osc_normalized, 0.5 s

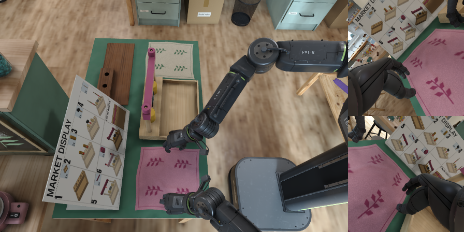R 636 -57 822, -1 0 -100, 100 8 -1, 33, tips 13 17 105, 20 63 106, 5 61 106, -8 34 55, -18 33 50. L 638 140 823, 0 0 -100, -100 10 0, 34, tips 13 -15 105, 20 -63 106, 5 -62 105, -8 -34 55, -18 -32 50. Base. Camera 669 235 1644, -3 -47 -88, -100 -1 4

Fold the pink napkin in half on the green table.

[0.057, 0.003, -0.226, 0.012, -0.005, -0.047, 0.68, 0.001, 0.033, -0.006, 0.000, -0.048, -0.006, 0.000, -0.029, -0.006, 0.000, 0.000, 0.000, 0.000, 0.000, 0.000, 0.055, 0.002, -0.231, 0.001, -0.005, 0.061, 0.69, 0.001, -0.047, -0.005, 0.000, 0.056, -0.005, 0.000, 0.029, -0.006, 0.000, 0.000, 0.000, 0.000, 0.000, 0.000, 0.000, 0.000, 0.000]
